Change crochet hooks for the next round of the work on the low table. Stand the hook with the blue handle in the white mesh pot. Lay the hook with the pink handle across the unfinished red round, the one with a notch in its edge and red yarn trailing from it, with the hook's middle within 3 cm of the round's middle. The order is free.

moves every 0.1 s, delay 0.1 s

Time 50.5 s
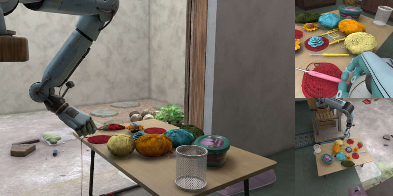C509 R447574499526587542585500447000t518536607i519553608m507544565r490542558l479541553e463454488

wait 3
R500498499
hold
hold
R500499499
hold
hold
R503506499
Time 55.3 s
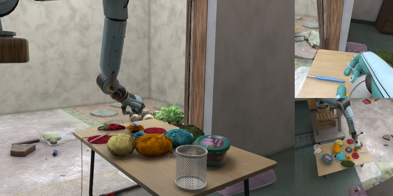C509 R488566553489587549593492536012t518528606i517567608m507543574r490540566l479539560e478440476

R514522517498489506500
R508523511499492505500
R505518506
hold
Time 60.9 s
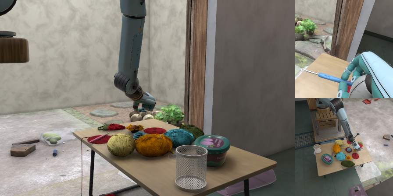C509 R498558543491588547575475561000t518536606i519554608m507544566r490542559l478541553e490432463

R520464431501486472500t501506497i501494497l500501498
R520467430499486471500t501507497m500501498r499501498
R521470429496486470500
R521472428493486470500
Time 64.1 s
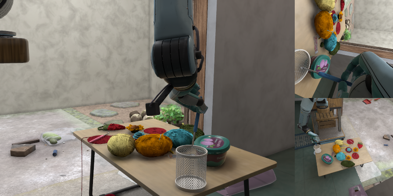C509 R538534421570562536455500589000t518536607i519554608m507544566r490542559l478541553e508416422

R498541499
R498535499
R498529500
R498522499
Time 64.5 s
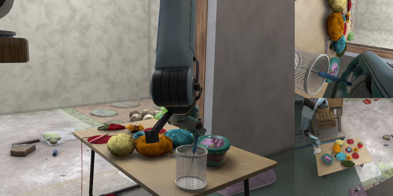C509 R538550420570562536455500589000t518536607i519554608m507544566r490542559l478541553e515432422

R498516500
R498509500
R499504500
hold
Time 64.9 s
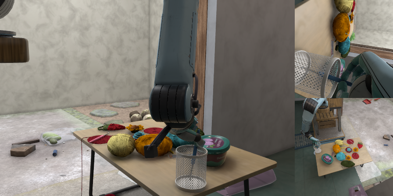C509 R537555420570561536455500589000t518536607i519554608m507544566r490542559l478541553e516437421

hold
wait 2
Rm500500501l500500501
Rt500501499i500499499
Rt500499500i500501500m500500499l500500499
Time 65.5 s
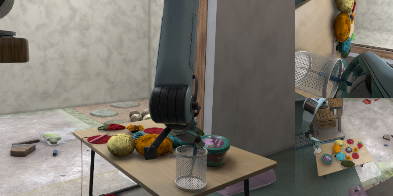C509 R537556420570562536455500589000t518536607i519554608m507544567r490542559l478541554e516437421

Rm500500499l500500499
Rt500499500i500501500
Rt500498500i500504500m500500502r500499501l500500501
Rt500495500i499507500m500499505r500498503l501498503
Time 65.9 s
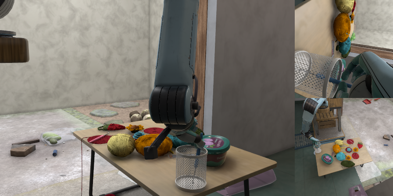C509 R537556420570562536455500589000t518535607i519556608m507544566r490542559l478541553e516437421

Rt500497500m500500506r500499505l501499503
Rt500499500m499500505r500499505
Rm499500503r500500502l500500502
Rm500500502r500500502
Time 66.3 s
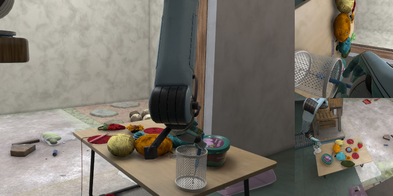C509 R537556420570562536455500589005t518532607i518562608m506543573r490540564l478540557e516437421

R500494500t499496500i499504500l500500502
R500488500t500498500i500500499m500500501
R499480500t499497500i499503500l500500502
R499472500t500499500i500501500
R499466500498500500500t500496500i499505500l501500501
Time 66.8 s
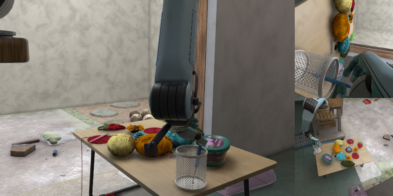C509 R537552420570562536455500589009t517529607i518564608m506543574r490540566l478540559e515432421

R500461501497500500500t500497500i500501499e482461511
R499461501496501501500t500497500i500503500
R499463500495502501500i500501500
R499467500495502501500t499497500i499504500l500499500
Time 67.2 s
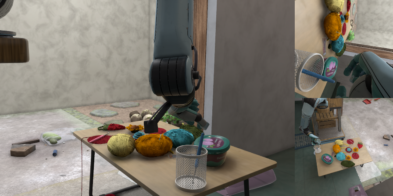C509 R537540420570563533455503589014t517526606i518567608m506543574r490540566l479540559e508419425

R500472500495502501500t499497500i499504500
R500480500
hold
R499495500t500499500
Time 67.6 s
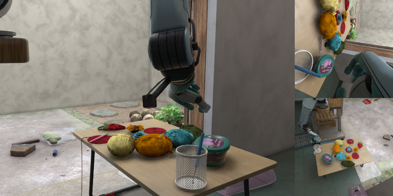C509 R537531420570565528457507590019t516523606i517571608m506543574r490540566l479539559e503410427

hold
hold
hold
hold
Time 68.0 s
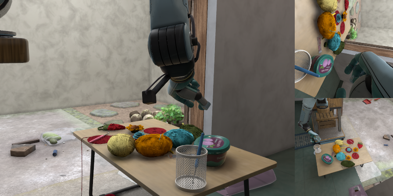C509 R537531420570566528457507590020t517522606i517571608m506543574r490540566l479539559e503410427

hold
hold
hold
hold
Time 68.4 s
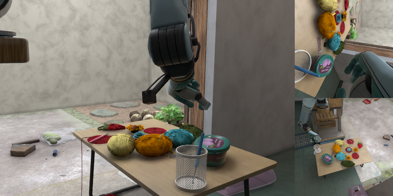C509 R537531420570566528457507590020t517522606i517571608m506543574r490540566l479539559e503410427

hold
hold
hold
hold
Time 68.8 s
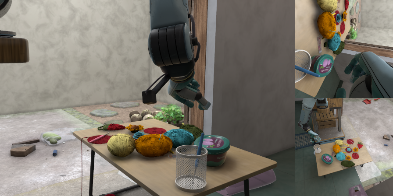C509 R537531420570565528457507590020t517522606i517571608m506543574r490540566l479539559e503410427

done
